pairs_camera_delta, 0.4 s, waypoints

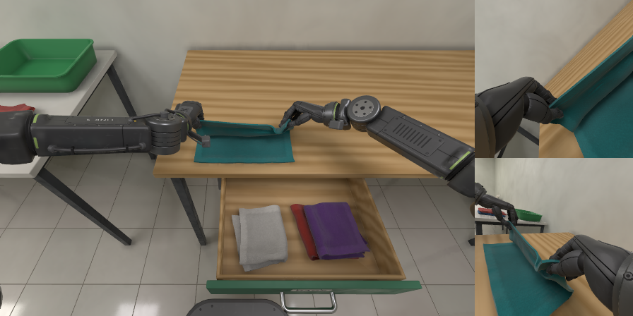R 135 -93 630, -61 51 61, -49 -85 22, 0, tips 12 37 105, 19 44 106, 3 42 108, -11 38 102, -22 39 91. L -109 -102 631, 7 22 97, -15 97 -21, 0, tips 13 -31 105, 18 -44 106, 5 -41 105, -10 -38 102, -24 -40 92. Base. Head 0 52. Camera 1319, 0 -61 -79

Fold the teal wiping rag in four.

R: position x=+2 y=+40 z=+2 rotation rx=+10.4 ry=-1.7 rz=-3.1 thumb thumb_x=+8 thumb_y=+42 thumb_z=-29 index index_x=-4 index_y=-25 index_z=-14 middle middle_x=+2 middle_y=-16 middle_z=-10 ring ring_x=+0 ring_y=+0 ring_z=+0 little little_x=+0 little_y=+0 little_z=+0 | L: position x=+1 y=+46 z=+3 rotation rx=+8.3 ry=+1.2 rz=-1.0 thumb thumb_x=+6 thumb_y=-41 thumb_z=-28 index index_x=-3 index_y=+27 index_z=-14 middle middle_x=+0 middle_y=+12 middle_z=-7 ring ring_x=+0 ring_y=+0 ring_z=+0 little little_x=+0 little_y=+0 little_z=+0 | base forward=+0 left=+0 turn_left=+0.0 | head pan=+0.1 tilt=+0.0
